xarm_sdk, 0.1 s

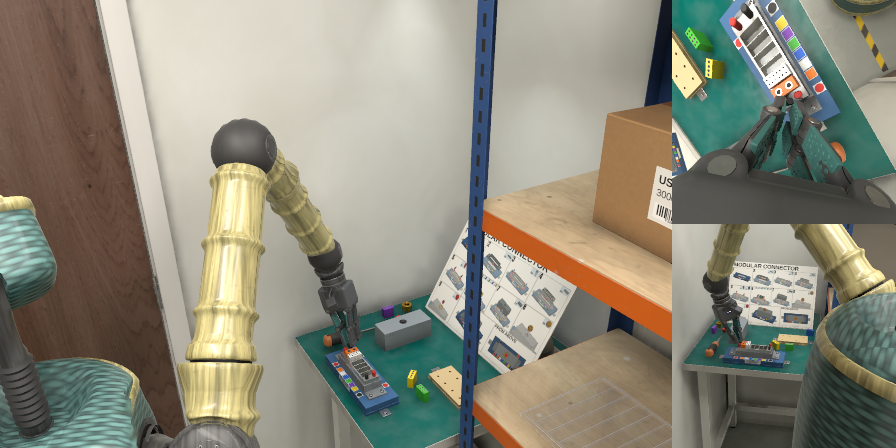R 660 -488 86, -21 -22 -95, 49 82 -29, 8. Camera -611 -378 1009, 90 -6 -43, -10 -99 -6
arm.set_servo_cartesian([659.7, -488.4, 86.3, -162.9, -3.8, 148.0])
arm.set_gripper_position(63)

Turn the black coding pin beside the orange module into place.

arm.set_servo_cartesian([659.7, -490.5, 85.8, -165.6, -6.2, 148.3])
arm.set_gripper_position(64)
